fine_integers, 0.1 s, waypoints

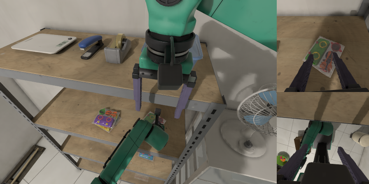R 330 21 418, 0 0 -100, 0 -100 0, 80. L 521 37 69, 71 12 -69, 17 -99 0, 50. Camera 134 19 655, 70 17 -69, 24 -97 0
33036,2097,41816,-31409,2,23,8000,52121,3674,6912,-28202,-2362,-11960,4975

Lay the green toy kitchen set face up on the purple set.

32974,2097,41830,-31411,0,5,8000,53847,4025,5266,-28201,-2364,-11962,4975
